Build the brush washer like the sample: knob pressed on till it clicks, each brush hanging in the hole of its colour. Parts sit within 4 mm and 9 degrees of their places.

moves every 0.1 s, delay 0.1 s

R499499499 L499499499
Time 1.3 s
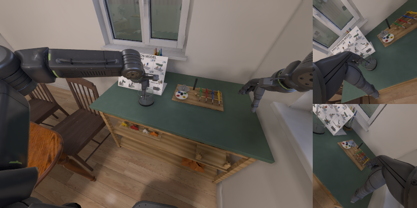C544 R584571327500600500514500599081t513490603i518589604m503590605r489590602l476588586e613512237 L485583358500600500486500401080t513510603i518411604m503410605r489410602l476412586e412531305

R499492499
R499482499
R499470499
R499460498
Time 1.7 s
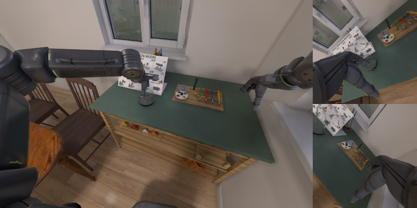C544 R584567327500600500514500599081t513490603i518589604m503590605r489590602l476588586e613511236 L485583358500600500486500401080t513510603i518411604m503410605r489410602l476412586e411531305

R500454498
R499451499
R499451499
R499451499
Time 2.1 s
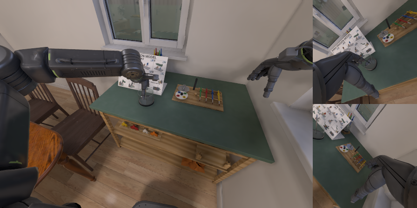C544 R584553327500600500514500599081t513490603i518589604m503590605r489590602l476588586e611508234 L485583358500600500486500401080t513510603i518411604m503410605r489410602l476412586e411531306

R499456499
R499463499
R499476498
R500487498
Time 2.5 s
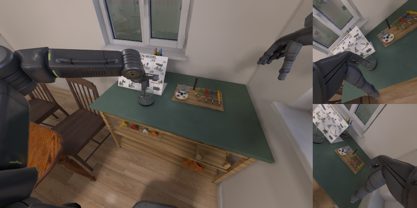C544 R584537327500600500514500599081t513490603i518589604m503590605r489590602l476588586e608504234 L485583358500600500486500401080t513510603i518411604m503410605r489410602l476412586e412531305

R500495499
hold
hold
hold
hold
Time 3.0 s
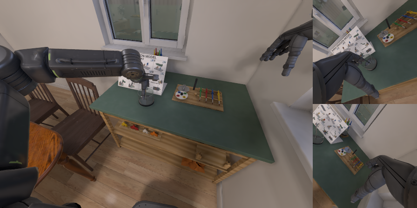C544 R584536327500600500514500599081t513490603i518589604m503590605r489590602l476588586e607504234 L485583358500600500486500401080t513510603i518411604m503410605r489410602l476412586e412531305

hold
R499499498
hold
R499499498
R499499498
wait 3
Rr500498500
Ri501500500m501500500r500479500l501492504
Ri502500500r501454487l503466504
Rm502500500r502450465l506448486
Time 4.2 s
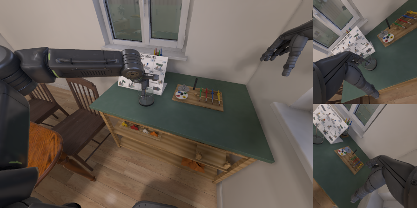C544 R584536327500600500514500599081t513490603i518589604m504590605r489577603l477583588e607504233 L485583358500600500486500401080t513510603i518411604m503410605r489410602l476412586e412531305

Rr502467454l505456465
Rr501489469l503478463
Rr501498486l500497479
Rr500500496l500500493
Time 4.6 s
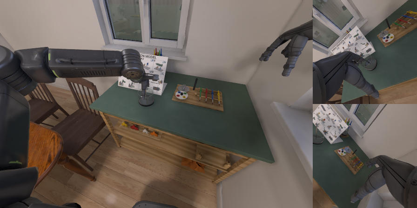C544 R584536327500600500514500599081t513490603i520589604m505590605r491534559l482532556e607504234 L485583358500600500486500401080t513510603i518411604m503410605r489410602l476412586e412531305

Rr500500498
Rl501500498 Lr500502500
Rr500500499 Li501500500m501500500r500521501l501508504
Li502500500r501546487l503534504
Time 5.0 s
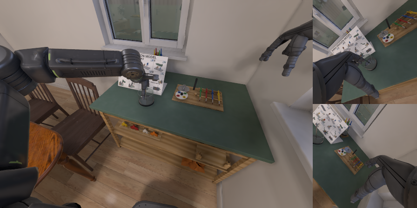C544 R584536327500600500514500599081t513489603i520589604m505590605r492534556l482532552e607504234 L485583358500600500486500401080t513510603i518411604m503410605r489412602l476412586e412531305

Rl500500499 Lm502500500r502550465l506552486
Rl500500499 Lr502534455l505544465
Rl500500499 Ll503522463
Ll500503479
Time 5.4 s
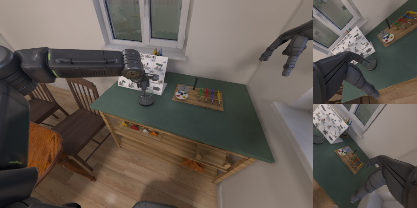C544 R584536327500600500514500599081t513489603i520589604m505590605r492534555l482533551e607504234 L485583358500600500486500401080t513510603i520411604m505410605r492466560l482468560e412531305

Lr500500496l500500493
hold
Lr500500499l501500498 B505503498
Lr500500499 B513509494
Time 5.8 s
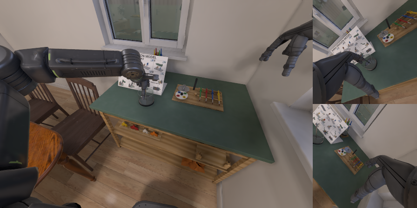C544 R584536327500600500514500599081t513489603i520589604m505590605r492534555l482533551e607504234 L485583358500600500486500401080t513511603i520411604m505410605r492467556l482468553e411531306

L499501501 B522514490
Ll500500499 B531519486
Ll500500499 B538524483
Ll500500499 B544528481
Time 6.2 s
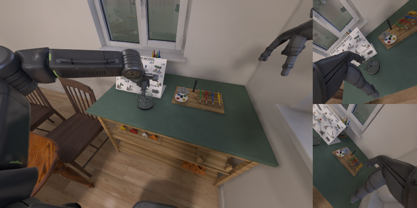C544 R584536328500600500514500599081t513489603i520589604m505590605r492534555l482533551e607503235 L485583358500600500486500401080t513511603i520411604m505410605r492467556l482467551e411531306

B549530478
B553533476
B555534475
B557535475
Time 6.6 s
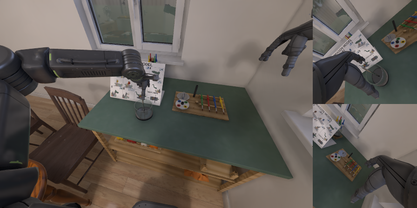C544 R584536327500600500514500599081t513489603i520589604m505590605r492534555l482533551e607504234 L485583358500600500486500401080t513511603i520411604m505410605r492467556l482467551e412531306

B557535475
B554534476
B551531477
B546529479
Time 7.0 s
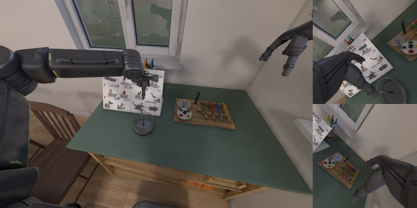C544 R584536327500600500514500599081t513489603i520589604m505590605r492534555l482533551e609503231 L486584358500600500486500401080t513511603i520411604m505410605r492467556l482467551e413531301

B541526482
B534521485
B526516489
B517511492
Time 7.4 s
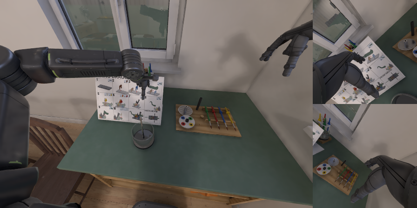C544 R584536326500600500514500599081t513489603i520589604m505590605r492534555l482533551e609504231 L486584357500600500486500401080t513511603i520411604m505410605r492467556l482467551e412531303

B509506496
hold
hold
hold
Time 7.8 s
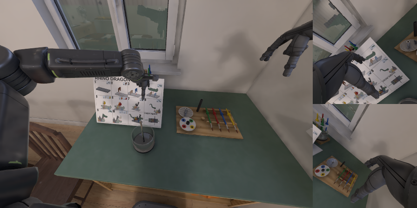C544 R584536326500600500514500599081t513489603i520589604m505590605r492534555l482533551e607504233 L485583357500600500486500401080t513511603i520411604m505410605r492467556l482467551e411531305

hold
hold
hold
hold
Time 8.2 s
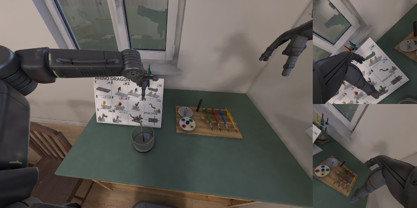C544 R584536327500600500514500599081t513489603i520589604m505590605r492534555l482533551e607503233 L485584358500600500486500401080t513511603i520411604m505410605r492467556l482467551e412531305

hold
R500499498
R504499498501501501500
R513497497503504502500
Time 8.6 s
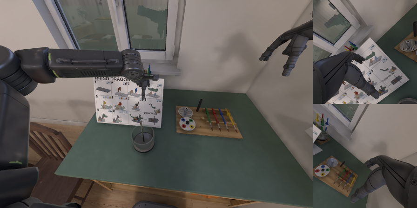C544 R585536327500600500515500599081t513489603i520589604m505590605r492534555l482533551e607504233 L485583358500600500486500401080t513511603i520411604m505410605r492467556l482467551e412531306

R528494495505509504500
R544493491508513507500
R558495487510517511500e521527474
R569500484512521515500e525536470
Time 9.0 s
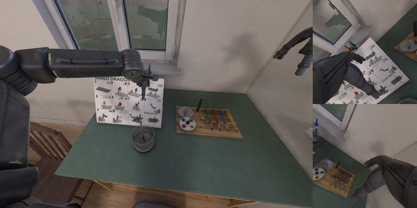C544 R598534325492599509528494596081t513489603i520589604m505590605r492534555l482533551e613510227 L485583358500600500486500401080t513511603i520411604m505410605r492467556l482467551e412531305

R574509482513523518500e527547470
R574521484513523521500e528558475
R567535490512522524500
R554548502512520527500
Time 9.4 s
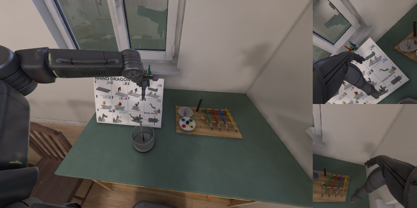C544 R622540320473592529554490583081t513489603i520589604m505590605r492534555l482533551e622529217 L485583358500600500486500401080t513511603i520411604m505410605r492467556l482467551e411531306

R534559518510516528500e519585514
R507564538509511528500e511584531
R478562555506505526500e501578550
R449555569502499522500e492565567
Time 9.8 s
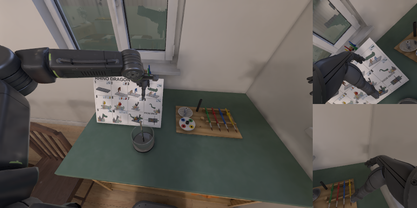C544 R628561331450575544568502573081t513489603i520589604m505590605r492534555l482533551e627559225 L485584358500600500486500401080t513511603i520411604m505410605r492467556l482467551e411531306

R426546575497493516500e483549581
R411534574493488509500e476526586
R402521568491485501500e470506586
R398507559490484493500e465488583
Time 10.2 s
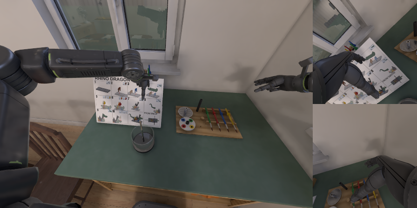C544 R602574356435569532558517580081t513489603i520589604m505590605r492534555l482533551e620571253 L485583358500600500486500401080t513511603i520411604m505410605r492467556l482467551e411531305

R401496549491485487500e461476576
R410487539493487481500e459464567
R422481530495489478500e459457556
R435477522498492476500e460454545 Le501501501
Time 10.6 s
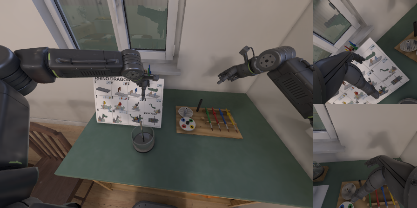C544 R571572371445582514547516587081t513489603i520589604m505590605r492534555l482533551e608560276 L485583358500600500486500401080t513511603i520411604m505410605r492467556l482467551e412531305

R449476516500494477500e463456535
R461476512501497479500e467460525
R472478508501498482500e471466519
R481482505502500486500e477474514
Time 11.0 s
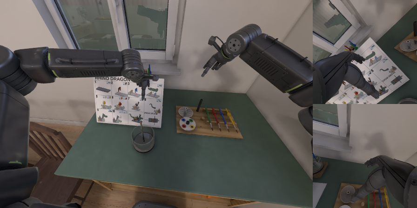C544 R556565376467594511545505589081t513489603i520589604m505590605r492534555l482533551e597546286 L485583358500600500486500401080t513511603i520411604m505410605r492467556l482467551e412531305

R489488502502500490500e485484508
R495493500
R499497499
hold
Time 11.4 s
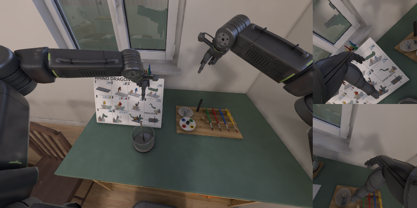C544 R554562377475596513545500589081t513489603i520589604m505590605r492534555l482533551e593542288 L485583358500600500486500401080t513511603i520411604m505410605r492467556l482467551e412531305

hold
R498511501t500504501i500493501m500496500e498499502 L493492499500501500500t500496501i500507501m500504500
R497525504500499500500t500510501i500487501m500490500e500498499 L484483499500502500500t500490501i500513501m500510500
R497541505t500511501i500486501m500488500e500503501 L473472499500504500500t500489501i500514501m500512500
R497552505500498500500t500513500i500489500m500488500e501514502 L465466499500505500500t500487500i500512500m500512500
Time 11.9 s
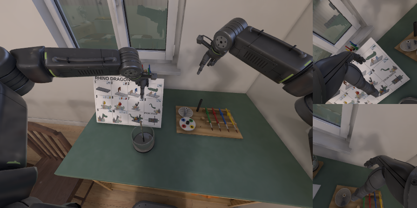C544 R553565378475596512544500590077t513494604i520582605m505585605r492534555l482533551e593541288 L483581358500600500485500401077t513506604i520418605m505415605r492467556l482467551e410531304

R498560503500498500500t500512500i500489500m500488500 L458464500500506500500t500488500i500511500m500512500
R499563502500498500500t500512500i500489500m500488500 L454465500500506500500t500488500i500511500m500512500
R501565499500498500500t500513500i500489500m500488500 L450470500500506500500t500487500i500511500m500512500
R501564498500498500500t500511500i500495500m500489500 L448475499500505500500t500489500i500505500m500511500
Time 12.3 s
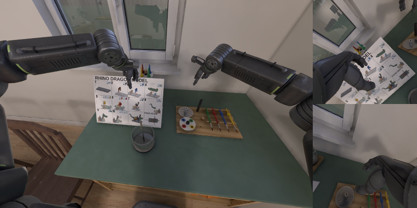C544 R553588380475596512542500591044t513510605i520565606m505568605r492534555l482533551e595550288 L468568358500600500477500403043t513490605i520435606m505432605r492467556l482467551e397530294

R502564496500498500500t500503500i500495500m500495500 L447482499500505500500t500497500i500505500m500505500
R503563494500498501500t500503500m500496500 L449489500500505500500t500497500m500504500
R504559493500498500500t500501500m500499500 L457495500500505500500t500499500m500501500e481509480
R504552493t500507499i500496499m500496499r500500499l500500498 L467499500500504501500t500493499i500504499m500504499r500499498l500500498
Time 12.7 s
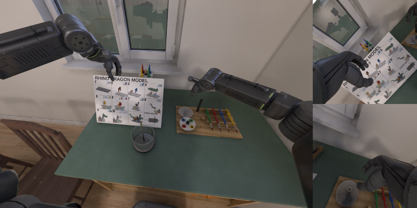C544 R554610379475596511540500592030t513517605i520559606m505560605r492534555l482533551e596562288 L450563359501600500471500404029t513483605i520441606m505440605r492467556l482467551e387535285

R503540494500499500500t500501500i500499500m500499500r500500501l500500499 L481499499t500499500i500501500m500501500r500499500l500500499
R502528495t500501500r500500501 Lt500499500i500499500
R501515497r500500501l500500501 Lr500500501l500500501
Ri500501500
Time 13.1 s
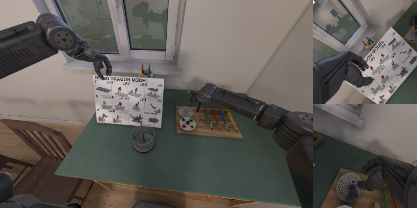C544 R554624377475596510539501592025t513520604i520558606m505558605r492534556l482533550e596567287 L443562359500600500468500405025t513480604i520442605m505442605r492466555l482467550e385536283

R501501499
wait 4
R501499499 L501499498
L501499497
hold
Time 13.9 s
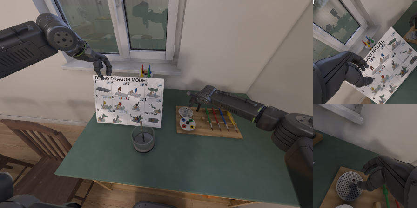C544 R554625377475596510539501592026t513520604i520559605m505558605r492534556l482533550e595568287 L443562359500600500469500405026t513480604i520441605m505442605r492466556l482467550e385535283

hold
hold
R497507500501500500500
R493516502e491506504
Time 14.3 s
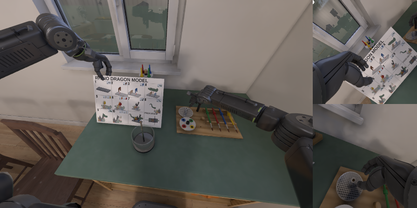C544 R554625378475596510539500592026t513520604i520559605m505558605r492534556l482533550e595568287 L444562358500600500469500405026t513480604i520441605m505442605r492466556l482467550e385536283

R490523503
R491525503
R494524501
R497521499t500503500i500497500m500497500
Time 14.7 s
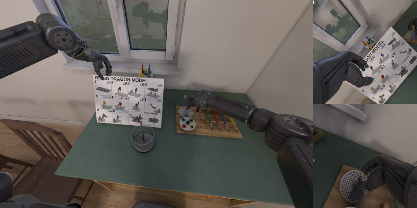C544 R552632379475596511539500592026t513520604i520559605m505558605r492534556l482533550e592570289 L444562358500600500469500405026t513480604i520441605m505442605r492466556l482467550e385536283

R499513499501499500500t500505500i500494500m500495500
Rt500505500m500495500
Rt500504500i500494500m500495500
Rt500504500i500494500m500495500
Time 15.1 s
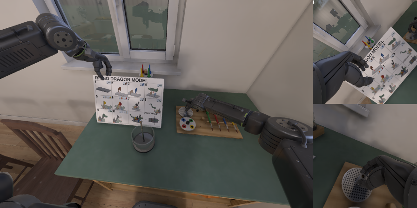C544 R551637379475596511538499592015t513525605i520553606m505553605r492534556l482533550e590574289 L444562358500600500469500405026t513480604i520441605m505442605r492466556l482467550e385536283

Rt500504500i500494500m500495500
Rt500501500i500497500m500499500
Rt500506498i500498498m500498498r500500499l500500499
R501498499t501511497i499496498m500496498r500500497l501500498
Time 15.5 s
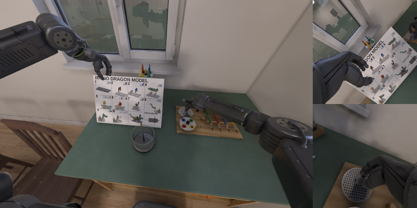C544 R551637379475596511538499592012t513525605i520550606m505551606r492534556l482533550e590574289 L444562358500600500469500405026t513480604i520441605m505442605r492466556l482467550e385536283

R501491499t501512496m500495498
R501483498i499494499l501501498
R500478498i499494498m499494498r500500498l501500498
R499477497r500500498
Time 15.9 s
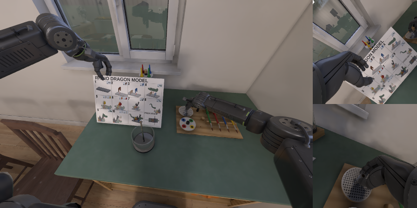C544 R551633379475596511538499592010t513527604i520550606m505551606r492534553l483533547e592572289 L444562358500600500469500405026t513480604i520441605m505442605r492466556l482467550e385536283

R494475490500498500500r500500498l500500498e507486499
R489473481500496500500
R480467471500492500500r500500498l500500498
R473462463500490500500
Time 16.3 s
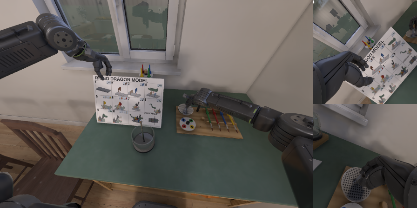C544 R548624374475596510534499594010t513527604i520549605m505550605r492534551l482533545e596567287 L444563358500600500469500405026t513480604i520441605m505442605r492466556l482467550e385536283

R467458459499489501500
R463458458499489501500r500501498l500501499e510479495
R460459460499488500500
R458460461499488500500
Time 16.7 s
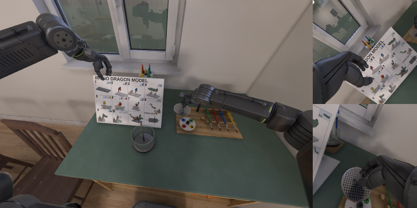C544 R535610361473596507522499598010t513527604i520549605m505550605r492534549l482534544e600560285 L444562358500600500469500405026t513480604i520441605m505442605r492466556l482467550e385535283

R455461462499488500500
R453463463500488500500r500501499l500501499
R450464465500488500500e484481512
R448465467500488500500e478481515
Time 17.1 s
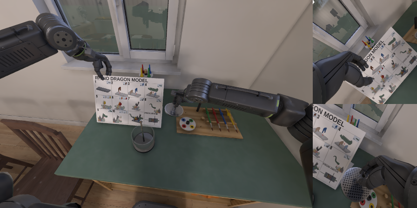C544 R521598350473596504510499600010t513527604i520549605m505550605r492535548l482534543e598556286 L444562358500600500469500405026t513480604i520441605m505442605r492466556l482467550e385535283

R446467470499488500500e473481517
R444470472499488500500e467480518
R445473476499488500500e465472516
R449477480500490501500e464474514
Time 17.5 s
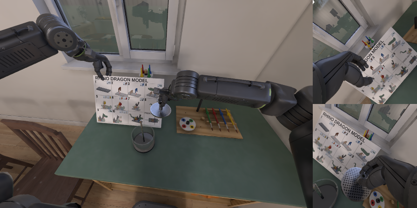C544 R500586339473596499494500600010t513527604i520549605m505550605r492535548l482535543e586546293 L444562358500600500469500405026t513480604i520441605m505442605r492466556l482467550e385535283

R460484485500492501500e472482510
R473492490500495501500
R487500495
R496505497
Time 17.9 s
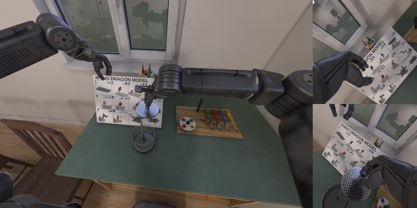C544 R489583335473596497487500599010t513527604i520549605m505550605r492535548l482535543e580542296 L444562358500600500469500405026t513480604i520441605m505442605r492466556l482467550e386535283

R500505499
hold
hold
hold
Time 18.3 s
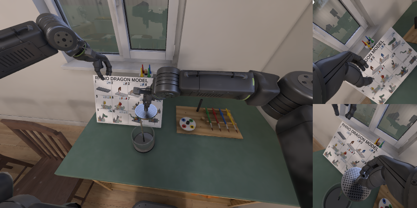C544 R488584335472596497487500599010t513527604i520549605m505550605r492535548l482535543e578543296 L444562358500600500469500405026t513480604i520441605m505442605r492466556l482467550e385535283

hold
R495502489501499499500
R490504480502500497500i498493498r499501499e490490502
R485506474503500496500e483490504
R485507473503500496500e482490504
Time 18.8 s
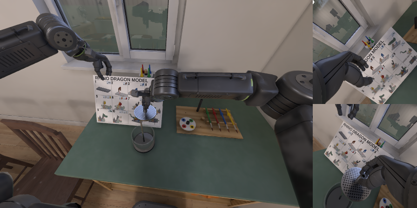C544 R486585332474597498486499599010t513527604i520549606m505550605r492536547l482535543e575540297 L444562358500600500469500405026t513480604i520441605m505442605r492466556l482467550e385535283

R488509479
R494511487
R499515495500500501500
R501522497500500502500
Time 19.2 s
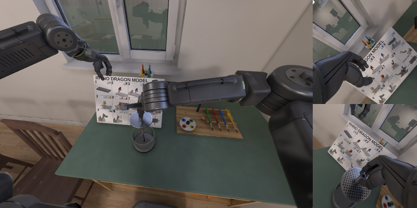C544 R482589326477597500486497599010t513527604i520549606m505550605r491536547l482535543e572541299 L444563359500600500469500405026t513480604i520441605m505442605r492466556l482467550e386536283

R501531498500500503500
R501541498499500503500
R501549499e499532503
R501555499e497533503
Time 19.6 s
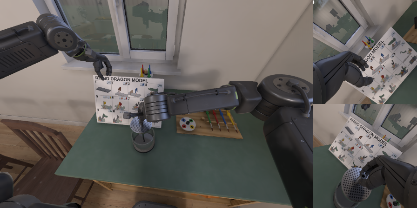C544 R482601326474597499486497599010t513527604i520549606m505550605r491536547l482535543e572550299 L444563358500600500469500405026t513480604i520441605m505442605r492466556l482467550e386535283

R501558499500500501500e497536501 L501499499
R501559498e495538500
R501556499e494535499
R501551498
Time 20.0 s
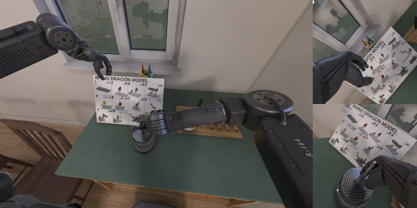C544 R482621326474596499486498599010t513527604i520549606m505550605r491536547l482535543e571562300 L444562359500600500469500405026t513480604i520441605m505442605r492466556l482467550e386535283

R501540499
R501528498
R501516498
hold
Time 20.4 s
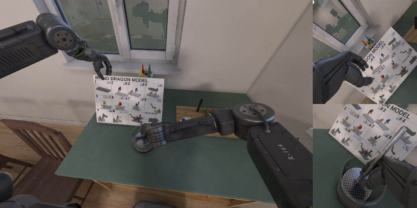C544 R482634326473596499486497599010t513527604i520549606m505550605r491536547l482535543e569570299 L444562359500600500469500405026t513480604i520441605m505442605r492466556l482467550e386535283

hold
hold
hold
Rt501505499i499497499m500498499
R502500500500499501500t499500500i500499500m500499500
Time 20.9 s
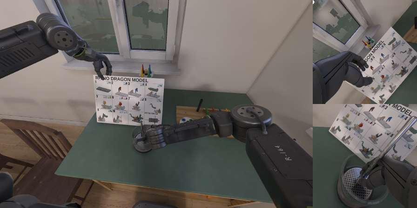C544 R482635326474597499486497599010t512527604i520549606m505550605r491536547l482535543e569570299 L444562359500600500469500405026t513480604i520441605m505442605r492466556l482467550e386535283

Rt500499500i500501500m500501500
Rt500498500i500502500m500502500
Rt500498500i500502500m500502500
R501497500500500501500t500497500i500503500m500503500
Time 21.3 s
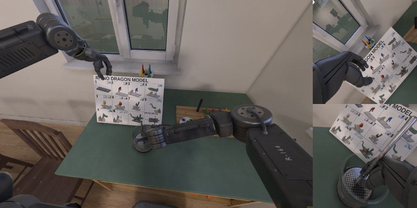C544 R482635326474597499486497599015t512525604i520552606m505552606r491536547l482535543e570570299 L444562359500600500469500405026t513480604i520441605m505442605r492466556l482467550e386535284

R501486500t500496500i500507500m500506500r500499503l500499501
R502472500i500506500l500498505e504482502
R501455499t501498500i500504499r500499506e506470503
R501442498r500499504l500499503e504461503
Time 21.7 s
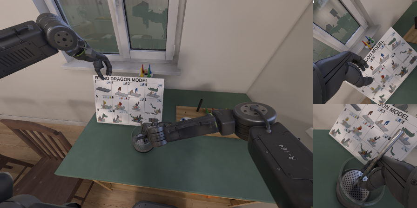C544 R482628326473596499486497599024t512521604i520558606m505558606r491535550l482533546e571565299 L444563359500600500469500405026t513480604i520441605m505442605r492466556l482467550e386535283

R501435498m501500500r500500503l500501503e506458502
R501432498r500500502l500500502e507457499
R501432498e506456497
R504433500r500500501
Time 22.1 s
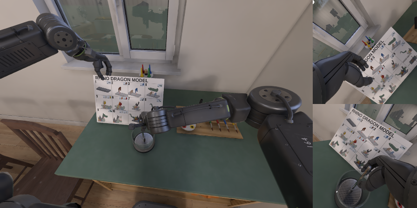C544 R482604326473596499486497599025t513521604i520558605m505558606r491534554l482533549e573550299 L444562359500600500469500405026t513480604i520441605m505442605r492466556l482467550e386535283

R516443506500503499500r500500501l501500501
R531457514499506497500e520468488
R546474522499509496500e527471484
R554487527499511496500r500499501e532478482
